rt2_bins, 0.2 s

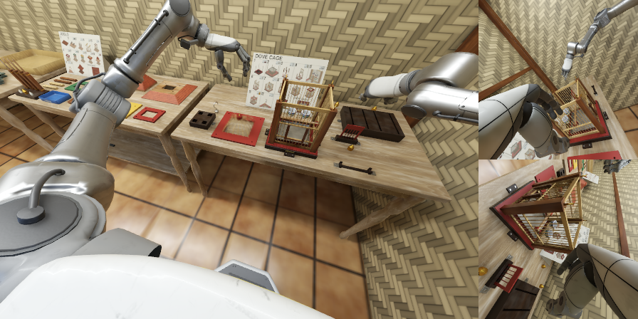R 821 -295 261, 67 -37 -65, 37 92 -14, 34, tips 13 16 134, 16 85 136, 6 47 80, -11 43 71. L 726 227 328, 12 -32 -94, -33 88 -34, 44, tips 14 -20 134, 25 -81 136, 6 -81 135, -11 -82 131. Base. Camera 130 23 584, 61 20 -77, 31 -95 0

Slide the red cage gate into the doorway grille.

0 133 122 123 138 119 152 170 128 128 128 128 128 128 128 128 128 128 128 128 128 128 128 128 128 128 145 128 128 128 128 128 128 128 128 128 128 128 128 128 128 128
